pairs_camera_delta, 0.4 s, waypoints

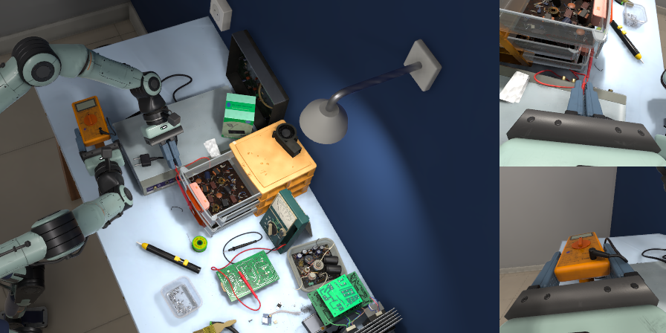R -417 -99 1816, -36 -83 43, 93 -32 16, 75. L -202 -10 1818, 30 90 33, -85 41 -34, 7. Camera 1654, 12 -49 -86

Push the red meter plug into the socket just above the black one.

R: position x=+0 y=+0 z=+0 rotation rx=+0.1 ry=+0.6 rz=+0.7 grip=-10 | L: position x=+6 y=-25 z=-43 rotation rx=-0.2 ry=-0.2 rz=-0.1 grip=-7
